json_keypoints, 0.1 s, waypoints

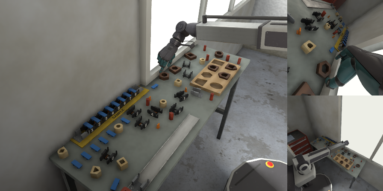R 780 245 66, 23 7 -97, -30 95 0, 43, tips 15 5 122, 15 90 122, 7 37 86, -9 31 78, -18 32 70. Base. Camera -68 1010 761, 63 -46 -62, -59 -81 0
{"arm": {"points": [752.3, 236.3, 182.6, 789.2, 214.8, 66.0, 770.3, 275.3, 66.1], "thumb": [15.0, 4.9, 122.2], "index": [14.8, 90.1, 122.0], "middle": [6.6, 36.5, 86.4], "ring": [-8.6, 31.4, 78.2], "little": [-18.4, 31.8, 70.3]}, "base": [0.0, 0.0, 0.000]}

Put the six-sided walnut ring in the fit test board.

{"arm": {"points": [752.3, 235.6, 151.8, 786.2, 218.8, 34.9, 770.5, 268.9, 35.0], "thumb": [15.0, 13.6, 122.2], "index": [14.8, 81.3, 123.0], "middle": [6.6, 36.6, 86.5], "ring": [-8.6, 31.3, 77.8], "little": [-17.9, 31.3, 69.9]}, "base": [0.1, 0.1, 0.000]}
